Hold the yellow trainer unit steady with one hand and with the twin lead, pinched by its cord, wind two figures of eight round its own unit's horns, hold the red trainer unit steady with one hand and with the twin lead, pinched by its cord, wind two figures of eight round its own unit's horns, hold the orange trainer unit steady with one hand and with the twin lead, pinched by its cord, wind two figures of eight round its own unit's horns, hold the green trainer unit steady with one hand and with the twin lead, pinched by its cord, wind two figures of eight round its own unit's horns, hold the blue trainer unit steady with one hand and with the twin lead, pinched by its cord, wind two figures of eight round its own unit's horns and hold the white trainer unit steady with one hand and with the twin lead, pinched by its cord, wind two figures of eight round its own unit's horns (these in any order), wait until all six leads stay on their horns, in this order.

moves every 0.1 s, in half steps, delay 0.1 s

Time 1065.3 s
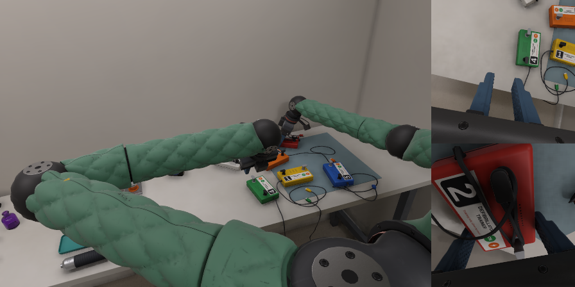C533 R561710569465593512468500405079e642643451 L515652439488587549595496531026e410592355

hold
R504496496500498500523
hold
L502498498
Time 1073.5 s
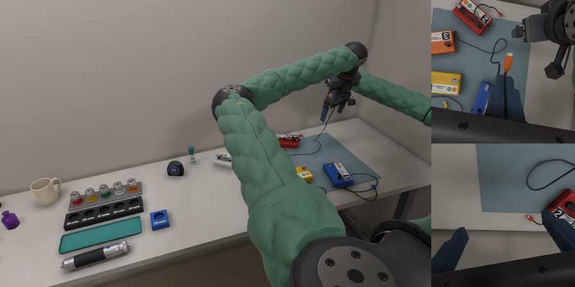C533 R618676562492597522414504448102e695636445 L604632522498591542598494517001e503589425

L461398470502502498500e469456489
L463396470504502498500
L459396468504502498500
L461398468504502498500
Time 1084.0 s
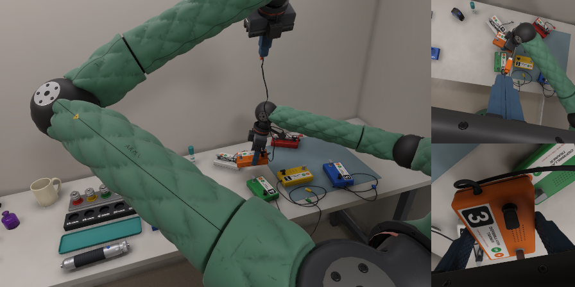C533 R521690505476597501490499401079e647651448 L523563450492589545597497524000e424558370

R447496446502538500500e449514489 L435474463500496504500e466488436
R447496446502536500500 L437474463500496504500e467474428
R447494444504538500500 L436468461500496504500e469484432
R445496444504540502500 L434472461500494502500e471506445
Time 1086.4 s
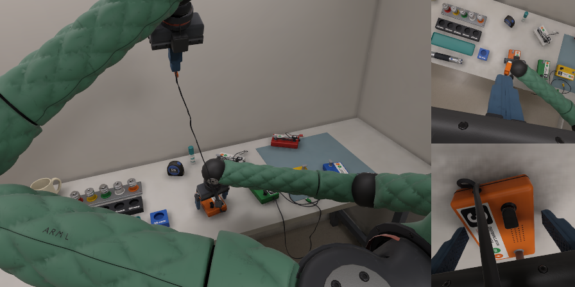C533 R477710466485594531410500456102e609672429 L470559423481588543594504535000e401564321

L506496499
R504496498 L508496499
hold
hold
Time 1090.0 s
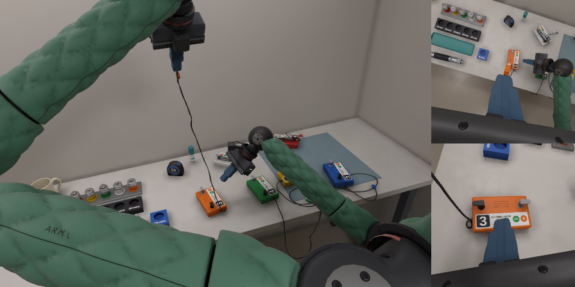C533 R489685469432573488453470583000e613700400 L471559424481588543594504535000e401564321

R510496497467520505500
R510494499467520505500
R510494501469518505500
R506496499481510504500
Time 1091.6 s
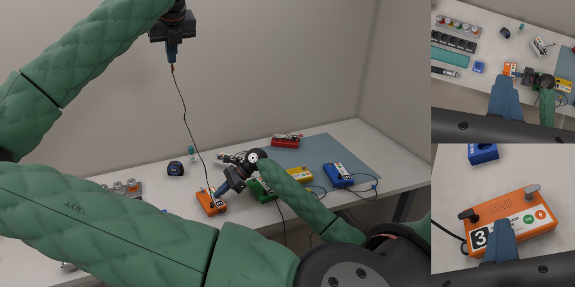C533 R481704467424561479474500596000e604705387 L464561448481589542594503535000e405564335

L476506582502500500500
R500514500500500498500 L475506586
L475504584
L478502580
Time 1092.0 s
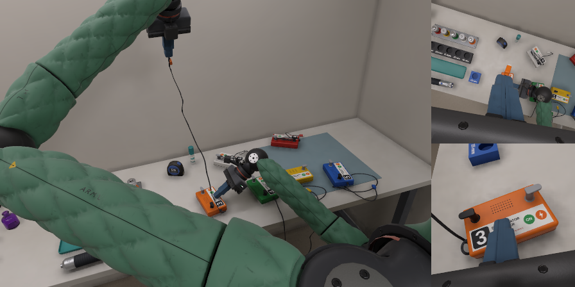C533 R481704467423560479473500596000e604705387 L459562466481588543594503535000e409564345

L480502580e525500553
L480502582e529498555
L478500580e529500553
L480504580
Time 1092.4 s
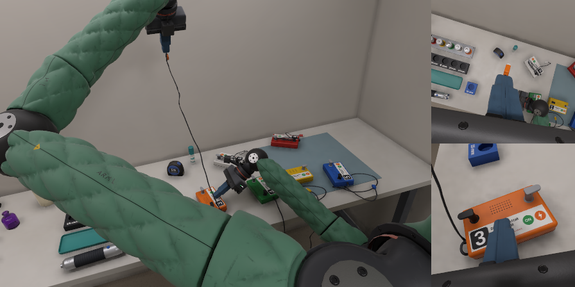C533 R481704468423560479473500596000e604705387 L454564483481588543594503535000e414563355

L486516575
L495532572502500502500
L498544578
L497552588
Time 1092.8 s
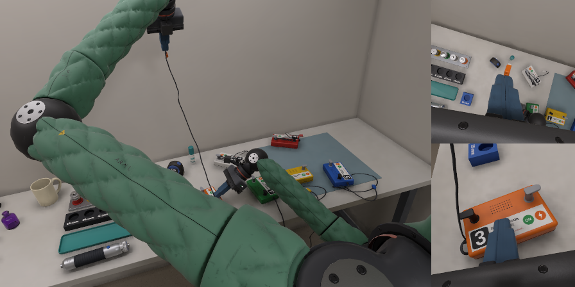C533 R481704467423560479473500596000e604705387 L451568500481588543594503535000e420564366

L498556594e549522573
L498556596e555518574
L498554594
L499554590
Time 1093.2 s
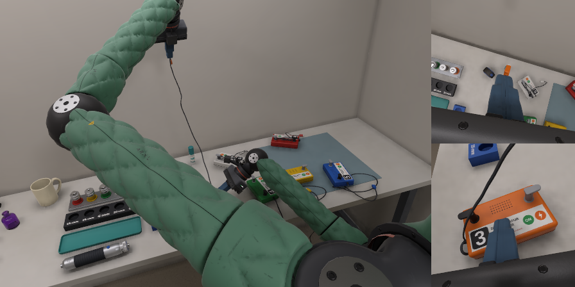C533 R481704467423560479473500596000e604705387 L450580519481588543594503535000e429568379

L499560588
L498566580
L499584550500500502500
L500600516e514550522
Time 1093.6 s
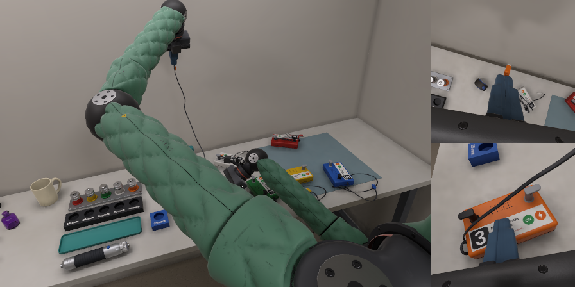C533 R481704467423560479473500596000e604705387 L449593538481588543594503535000e441573392

L502610500e499556506
L500608496e499558506
R502514496 L502608498e505558511
L504604498500500502500
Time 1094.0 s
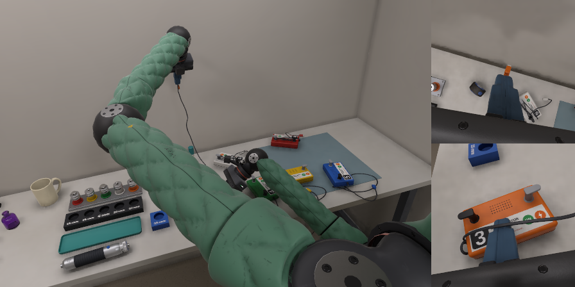C533 R481704467423560479473500596000e604705387 L449616541480588543594504535000e439583393

L506588499
L504568498
L502534498
hold
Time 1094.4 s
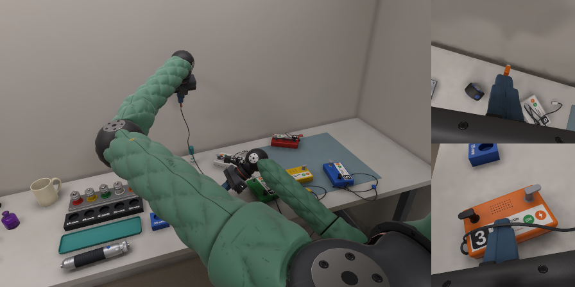C533 R481704467423560479473500596000e604705387 L449634541479588543594505535000e438592392

hold
hold
hold
hold
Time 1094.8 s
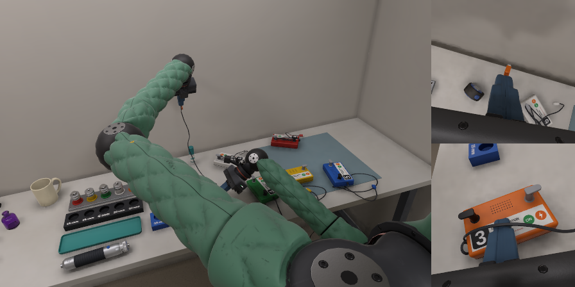C533 R481704467423560479473500596000e604705387 L449637541479588543594505535000e438593392

L489470489
L476440477
L463414468
L459410466e489464489
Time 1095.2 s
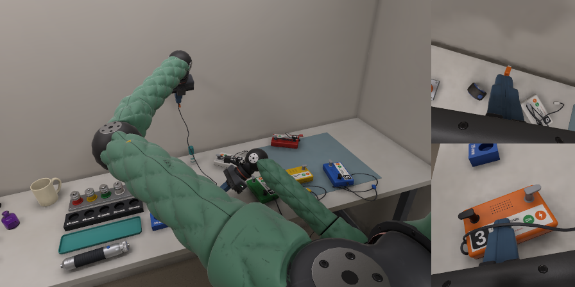C533 R481704467423560479473500596000e604705387 L446631539479588543594505535000e436590390

L457402465
L459402466
L459402466498500502500
L457408465
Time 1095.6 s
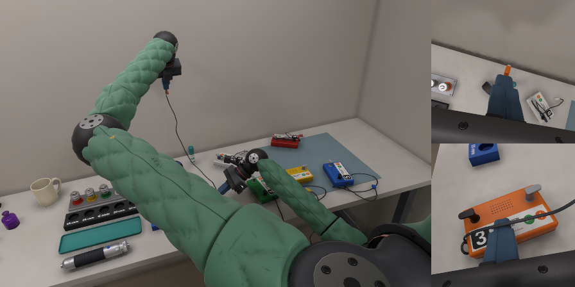C533 R481704467423560479473500596000e604705387 L437612532480588543594505535000e431582384

L459426468
L465460470
L478522482500498500500e494512497
L495578493500498502500e496538502
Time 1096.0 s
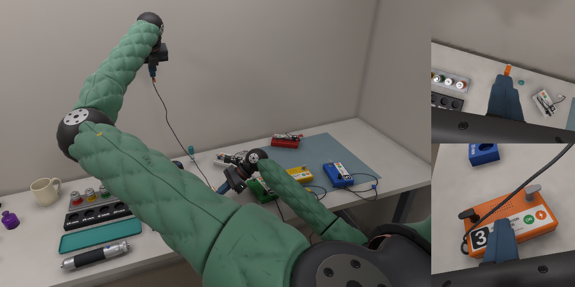C533 R481704467423560479473500596000e604705387 L428597525479588542594506535000e427576379

L504608500e499552508
L504610498e499558508
L500602496e500552504
L502602496
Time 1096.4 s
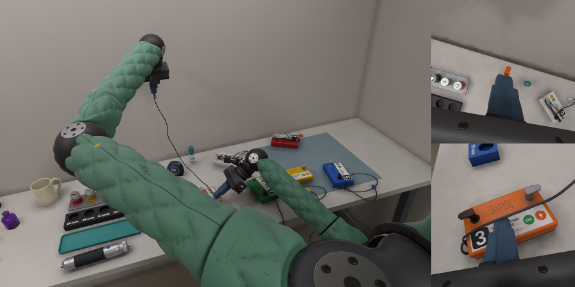C533 R481704467423560479473500596000e604705387 L427614525478588541593507536000e424584377

L504586498500500500500
L504566498
L504534498
hold
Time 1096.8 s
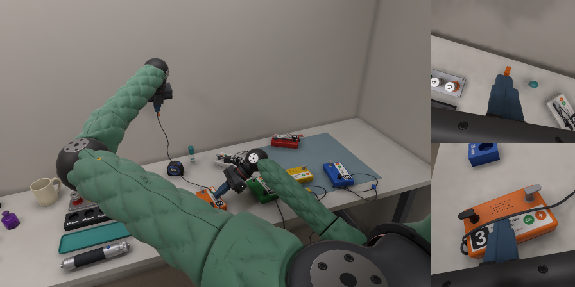C533 R481704467423560479473500596000e604705387 L427636525478588541593507536000e423593376

hold
hold
hold
hold
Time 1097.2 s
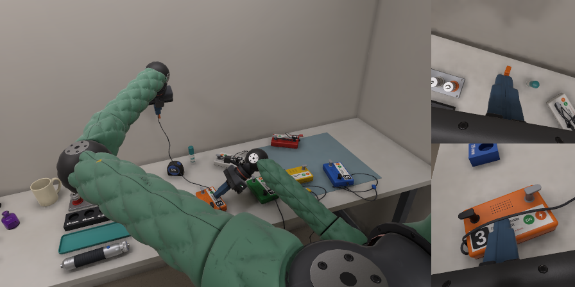C533 R481704467423560479473500596000e604705387 L427637525478588541593507536000e423594376

hold
L515502512496500502500
L520508518494498503500
L491504493
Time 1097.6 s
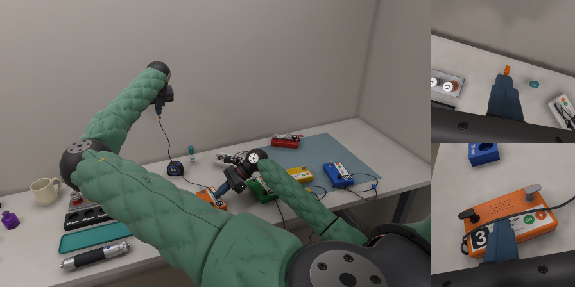C533 R481704467423560479473500596000e604705387 L428638525478589541593507536000e424594377

L443496450498500502500e473502465
R500514496 L415492425e458504443
R502514496e501494512 L417492425498500500500e463504446
R502514496 L419494427e467508446
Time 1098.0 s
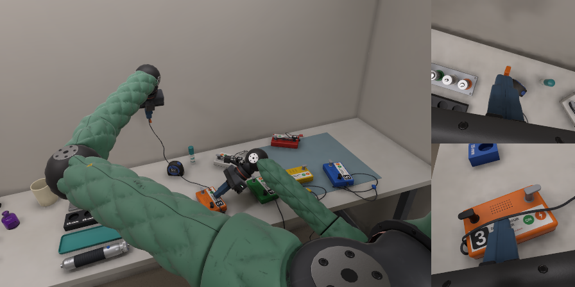C533 R481704467423560479473500596000e604704387 L419638518476589539593510536000e419593370

L419492429e467506444
R502514500 L419490427e468504442
L421488426498500502500e472502443
L434474421
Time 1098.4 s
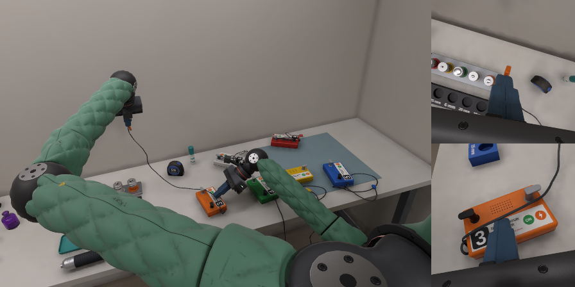C533 R481704467423560479473500596000e604705387 L401637504476589538593510536000e411593356

R502514496 L448458418498498500500
L461446414498498500500
L467436412498500500500
L473438415496500500500
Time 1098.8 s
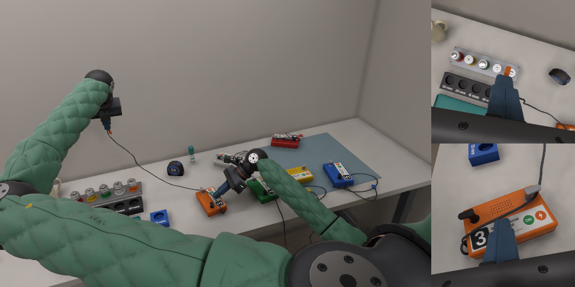C533 R481704467423560479473500596000e604705387 L387629484475590536592511536000e403591340

L474440421
L477446431498500502500
L483462446e493486469
Re495494508 L493478469e497492488
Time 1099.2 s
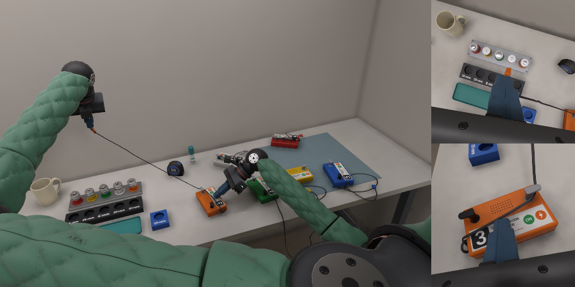C533 R481704467423560479473500596000e604705387 L382618469475590535593512536000e399588326

L497486488
hold
hold
hold
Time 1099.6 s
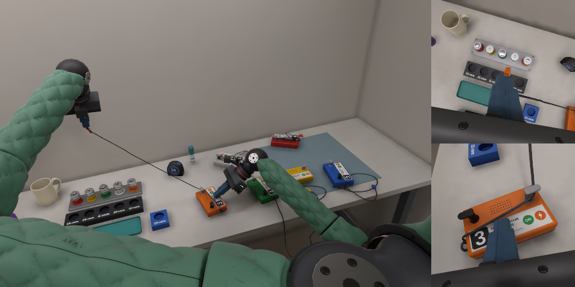C533 R481704468423560479473500596000e604705388 L381616467475590535592512536000e398586322

hold
hold
hold
hold
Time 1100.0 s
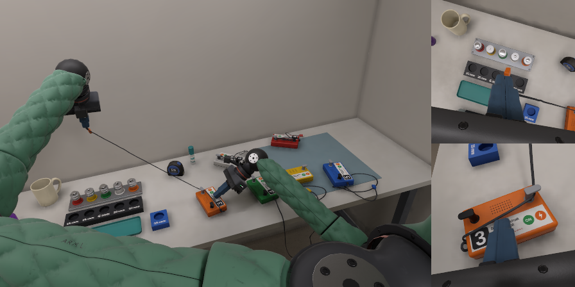C533 R481704467423560479473500596000e604705388 L381616466475590535592512536000e398586322

hold
hold
hold
hold
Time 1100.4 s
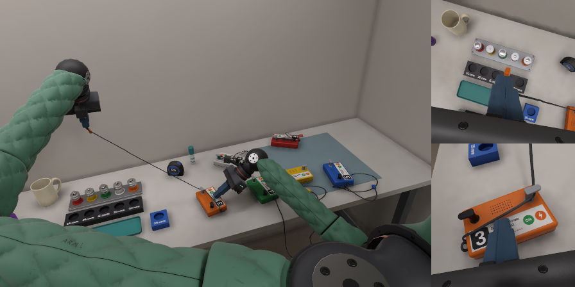C533 R481704467423560479473500596000e604705388 L381616466475590535592512536000e398586322

hold
hold
hold
hold
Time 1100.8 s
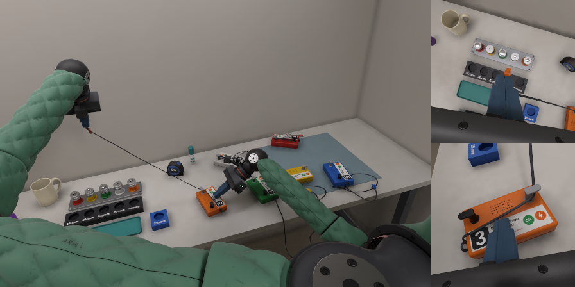C533 R481704467423560479473500596000e604705388 L381616466475590535592512536000e398586322

hold
hold
hold
hold
hold
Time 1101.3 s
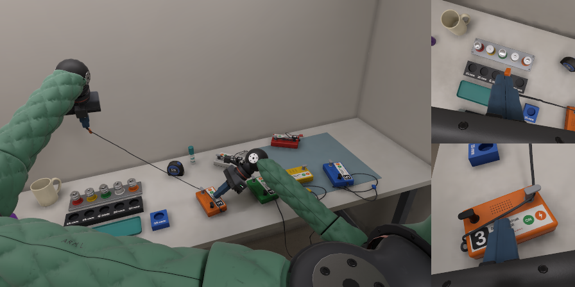C533 R481704467423560479473500596000e604705388 L381616466475590535592512536000e398586322

hold
hold
hold
hold
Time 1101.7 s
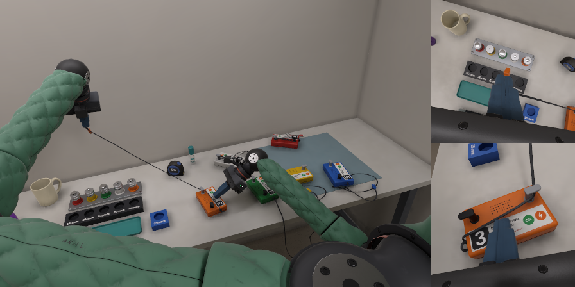C533 R481704467423560479473500596000e604705388 L381616466475590535592512536000e398586322

hold
hold
hold
hold
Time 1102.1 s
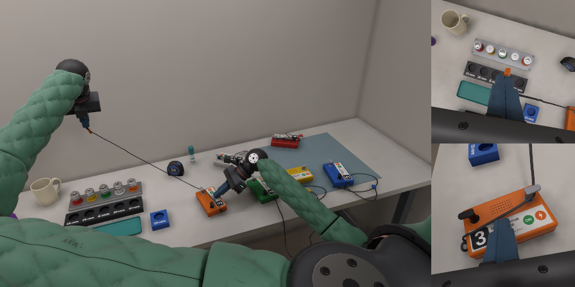C533 R481704467423560479473500596000e604705388 L381616466475590535592512536000e398586322

hold
hold
hold
hold
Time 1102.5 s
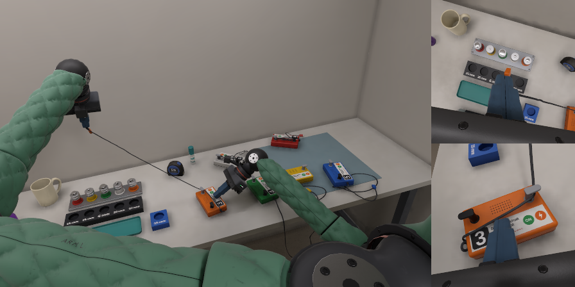C533 R481704467423560479473500596000e604705388 L381616466475590535592512536000e398586322

hold
hold
hold
hold
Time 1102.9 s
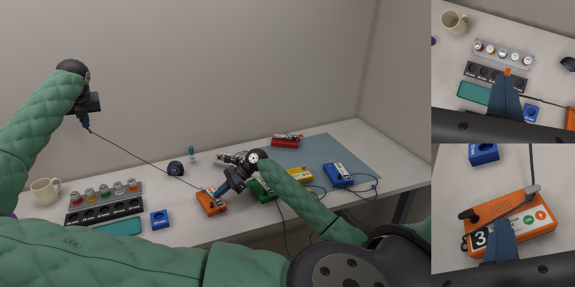C533 R481704467423560479473500596000e604705388 L381616466475590535592512536000e398586322

hold
hold
hold
hold
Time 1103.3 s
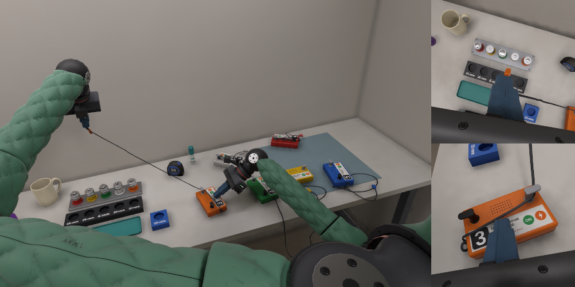C533 R481704467423560479473500596000e604705388 L381616466475590535592512536000e398586322

hold
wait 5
L531480493
L560462488
L582446486
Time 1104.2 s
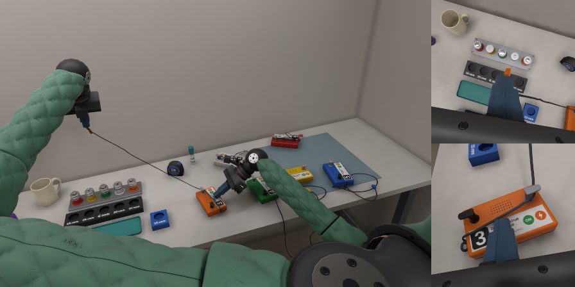C533 R481704467423560479473500596000e604705388 L381616466475590535592512536000e398586322

L590442483498500500500
L598440482
L596442484498502498500e505480515
L596440484
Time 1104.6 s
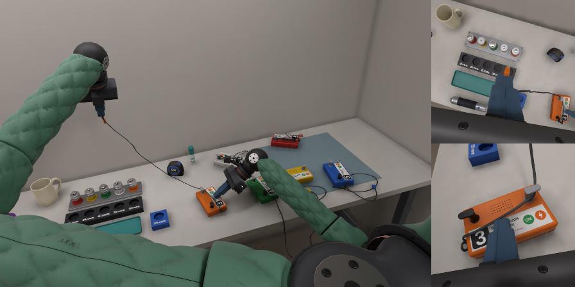C533 R481704467423560479473500596000e605705388 L398605463474590534592512536000e398583322

L596440484
L600440482
L598446482498500498500
L603456480e509482529
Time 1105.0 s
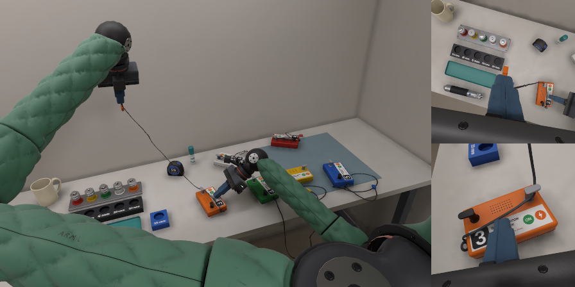C533 R481704467423560479473500596000e604705388 L420592459475591534593512535000e399579324

L609470479498502500500e509484529
L611480477498502500500e511488533
L613484477e511488533
L613486477498502498500e514486540
